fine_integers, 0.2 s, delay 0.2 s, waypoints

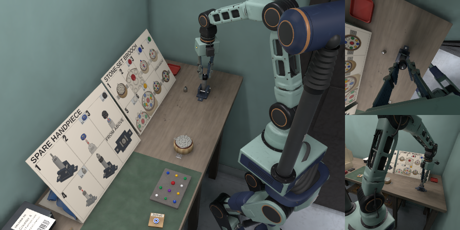R 484 -22 972, 0 0 -100, -44 -90 0, 27. Camera -383 925 1914, 55 -47 -69, -66 -76 0
48398,-2172,97232,30604,-7062,22,2729

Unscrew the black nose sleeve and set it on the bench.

48380,-2303,97173,31404,-472,32,51
